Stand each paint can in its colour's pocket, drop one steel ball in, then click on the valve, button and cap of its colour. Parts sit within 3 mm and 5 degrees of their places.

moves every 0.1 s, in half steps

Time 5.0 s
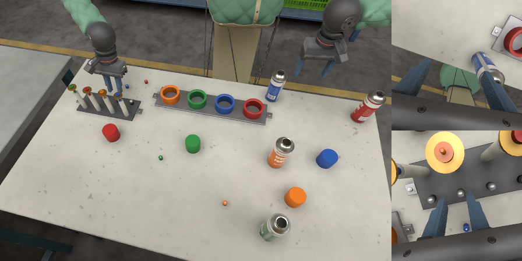C558 R417674404494597478403499523030e356605524 L590649398499600500400499508080e714598430

L427498540
L424498543e433494436
L433498540501500498500e439494442
L452498530e452496456
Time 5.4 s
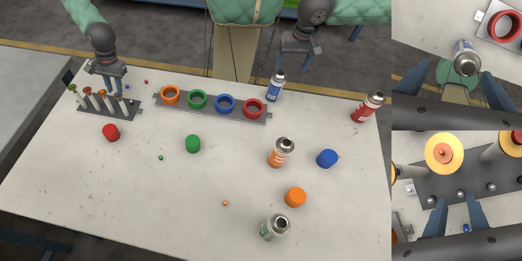C558 R417674404494597478403499523030e356605524 L575649406501600500400501508080e702597418

L472498519e466496472
L491498510499500502500e486498490
Re501500488 Le493504496
hold
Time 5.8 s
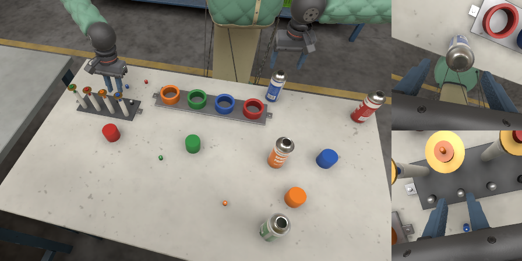C558 R417674404494597478403499523030e356606524 L573649408500600500400500508080e699596415

hold
hold
L498508499
L494522498
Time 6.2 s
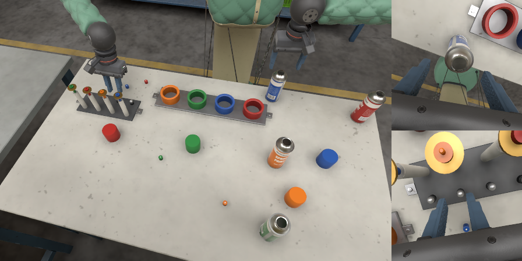C558 R417674404494597478403499523030e356605524 L572651407500600500400500508080e698596415

L496544501
L498556501
L501562502
L501558502
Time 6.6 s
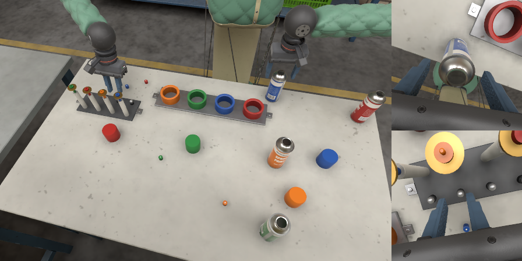C558 R417674404494597478403499523030e356605524 L571662407500600500400500508080e697602413

L501542502
L501526502
L502510501
hold
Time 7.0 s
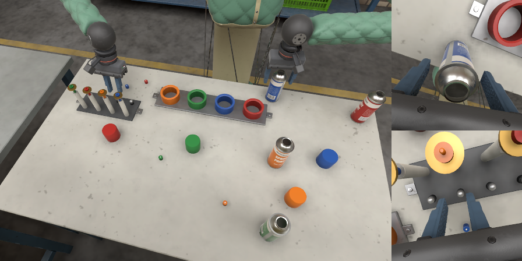C558 R417674404494597478403499523030e356605524 L571668407500600500400500508080e697607413

hold
L503498503500500500460
hold
hold
hold
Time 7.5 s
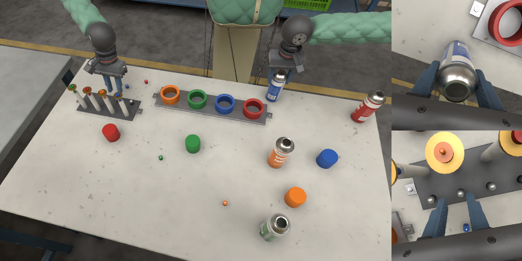C558 R417674404494597478403499523030e356605524 L571668407500600500400500508053e697607413

hold
hold
L502486501
L502470501e497482495
Re501498488 L496446501e489468493
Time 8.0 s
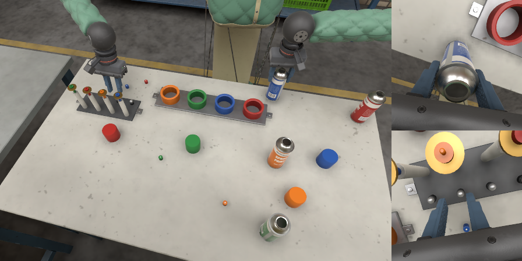C558 R417674404494597478403499523030e356605524 L571664407500600500400500508052e697605413

L484422498e481462485
L461420491e457464467
R502496501e501500488 L430434483e425466448
L404458478e398472435
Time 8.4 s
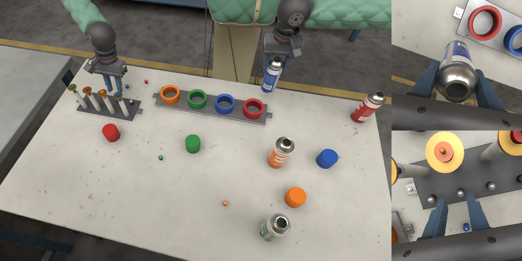C558 R417674404494597478403499523030e356604524 L561650404500600500400500508052e689596407

L393480475
L390490472
L391504474
L397510476
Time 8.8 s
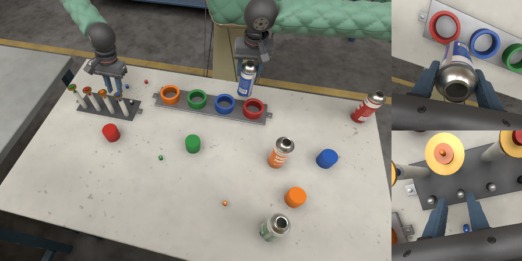C558 R417674404494597478403499523030e356605523 L537649398501600501400501508052e666595395

L406514478e398506462
L426512482
L451508489
L474504495
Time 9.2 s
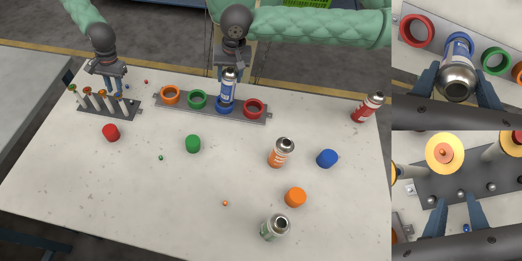C558 R417674404494597478403499523030e356605523 L523652395500600500400500508052e650595389

L492500500
hold
hold
hold
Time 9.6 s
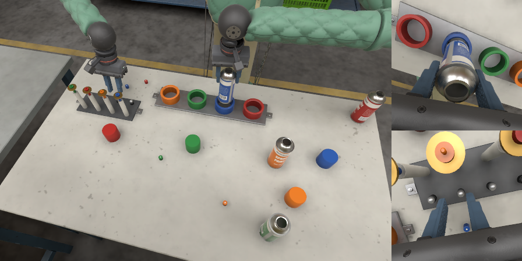C558 R417674404494597478403499523030e356605523 L522652395500600500400500508052e648596389

R498508501 L501514502
R493522502 L503532503
R493538502 L503548503
R498546501 L502548501
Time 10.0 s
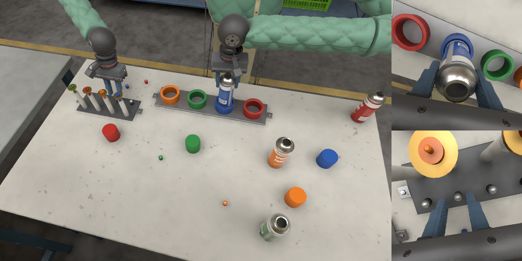C558 R416680404494597478403499523030e356606524 L522660395500600500400500508052e648599388

R499540502 L501542502
R501524502 L503532503
R503510503 L503518503
hold
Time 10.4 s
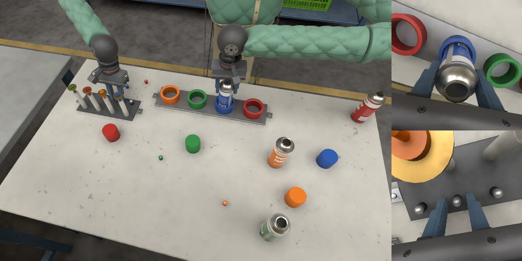C558 R416686404494597478403499523030e356606523 L522666395500600500400500508052e648604388

hold
R501496502501500498480 L501496502500500500523
hold
hold
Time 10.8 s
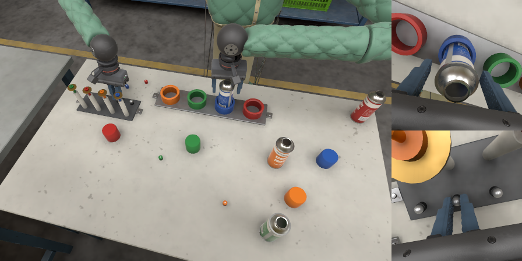C558 R415686404495598479403500523013e356606523 L522666395500600500400500508075e648603388

R502496501
R502492501 L502494501
R502478501499500502497 L502480501
R506460502500500500497 L503460503
